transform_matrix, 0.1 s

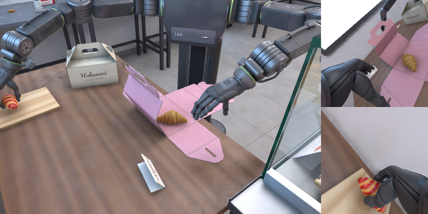R 662 -521 55, 0 0 -100, 92 -40 0, 38, tips 15 14 105, 18 63 106, 4 65 105, -11 63 102, -26 77 91. L 595 153 116, 10 -17 -98, -52 83 -20, 81, tips 13 10 103, 18 -89 104, 3 -89 105, -11 -90 102, -24 -88 86. Base. Camera 1151 193 539, -76 -26 -60, -31 95 -1
right matrix: 0.398 0.917 -0.001 0.662 0.917 -0.398 0.001 -0.521 0.001 -0.002 -1.000 0.055; gripper: 0.038; thumb: 0.015 0.014 0.105; index: 0.018 0.063 0.106; middle: 0.004 0.065 0.105; ring: -0.011 0.063 0.102; little: -0.026 0.077 0.091
left matrix: -0.846 -0.523 0.103 0.595 -0.533 0.829 -0.170 0.153 0.003 -0.199 -0.980 0.116; gripper: 0.081; thumb: 0.013 0.010 0.103; index: 0.018 -0.089 0.104; middle: 0.003 -0.089 0.105; ring: -0.011 -0.090 0.102; little: -0.024 -0.088 0.086
base: 0.000 0.000 0.000

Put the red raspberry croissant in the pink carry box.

right matrix: 0.398 0.917 -0.003 0.662 0.917 -0.398 0.002 -0.522 0.000 -0.004 -1.000 0.079; gripper: 0.036; thumb: 0.015 0.015 0.105; middle: 0.004 0.064 0.105; little: -0.025 0.073 0.092
left matrix: -0.846 -0.523 0.104 0.595 -0.533 0.829 -0.171 0.153 0.003 -0.200 -0.980 0.116; thumb: 0.013 0.009 0.104
